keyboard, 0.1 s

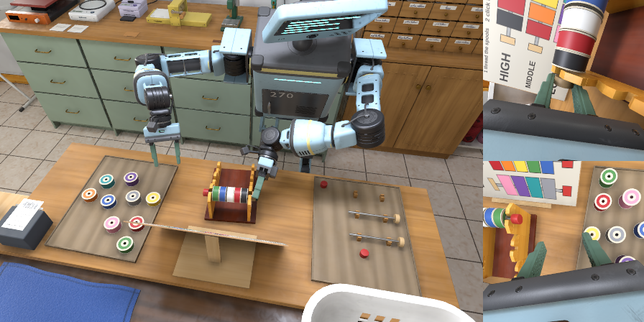R -249 766 719, 8 86 -50, -98 -1 -18, 62. L 46 847 637, -31 45 -84, 1 88 47, 30. Base. Camera 955, 0 73 68, 100 0 0

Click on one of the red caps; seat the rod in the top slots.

L> x30
